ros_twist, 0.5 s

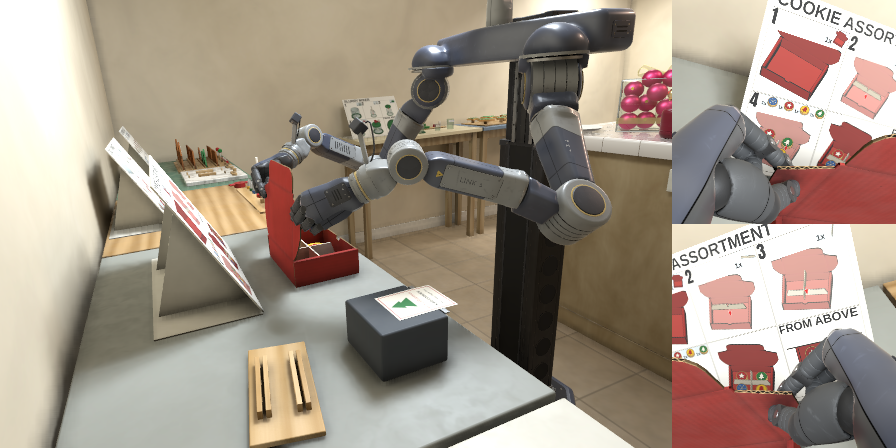R 618 -127 156, 25 78 -57, 95 -31 0, 0, tips 14 41 124, 16 52 126, 6 44 64, -10 41 57, -22 41 52. L 620 119 156, 24 -78 -58, -96 -29 0, 0, tips 15 -41 123, 19 -53 125, 6 -45 63, -10 -42 57, -22 -42 51. Base. Camera 866 901 397, -36 -88 -30, -91 40 -6

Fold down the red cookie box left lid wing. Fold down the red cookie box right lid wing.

right_twist: {linear: {x: -0.022, y: 0.012, z: -0.001}, angular: {x: -0.01, y: 0.00, z: -0.69}}
right_gripper: {position: 0.000}
right_thumb: {thumb_x: -0.001, thumb_y: -0.006, thumb_z: 0.004}
right_index: {index_x: -0.001, index_y: 0.005, index_z: 0.003}
right_middle: {middle_x: 0.000, middle_y: 0.000, middle_z: 0.000}
right_ring: {ring_x: -0.002, ring_y: 0.005, ring_z: -0.003}
right_little: {little_x: 0.000, little_y: 0.000, little_z: 0.000}
left_twist: {linear: {x: -0.021, y: -0.012, z: -0.001}, angular: {x: 0.00, y: 0.00, z: 0.69}}
left_gripper: {position: 0.000}
left_thumb: {thumb_x: 0.001, thumb_y: 0.005, thumb_z: 0.004}
left_index: {index_x: 0.000, index_y: -0.003, index_z: 0.003}
left_middle: {middle_x: 0.000, middle_y: 0.000, middle_z: 0.000}
left_ring: {ring_x: 0.001, ring_y: -0.001, ring_z: -0.002}
left_little: {little_x: 0.000, little_y: 0.000, little_z: 0.000}
cmd_vel: {linear: {x: 0.000, y: 0.000}, angular: {z: 0.000}}
